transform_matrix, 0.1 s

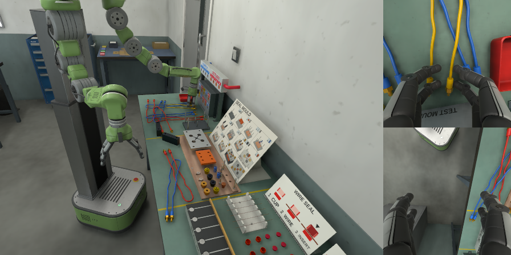R 407 -419 187, 0 0 -100, 82 57 0, 126, tips 18 -74 147, 18 74 147, -18 74 147, -18 -74 147. L 473 474 18, -9 -2 -100, -26 96 0, 22, tips 18 19 146, 18 -19 147, -18 -20 147, -18 21 147. Base. Camera 801 -1021 756, -17 83 -52, 97 24 6
right matrix: -0.571 0.821 -0.002 0.407 0.821 0.571 -0.002 -0.419 -0.001 -0.002 -1.000 0.187; gripper: 0.126; thumb: 0.018 -0.074 0.147; index: 0.018 0.074 0.147; middle: -0.018 0.074 0.147; ring: -0.018 -0.074 0.147
left matrix: -0.960 -0.264 -0.089 0.473 -0.263 0.964 -0.024 0.474 0.092 0.001 -0.996 0.018; gripper: 0.022; thumb: 0.018 0.019 0.146; index: 0.018 -0.019 0.147; middle: -0.018 -0.020 0.147; ring: -0.018 0.021 0.147
base: 0.000 0.000 0.000

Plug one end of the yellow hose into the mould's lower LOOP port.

right matrix: -0.571 0.821 -0.001 0.407 0.821 0.571 -0.001 -0.419 -0.001 -0.001 -1.000 0.187
left matrix: -0.972 -0.212 -0.096 0.475 -0.211 0.977 -0.020 0.460 0.098 0.001 -0.995 0.019; thumb: 0.018 0.020 0.147
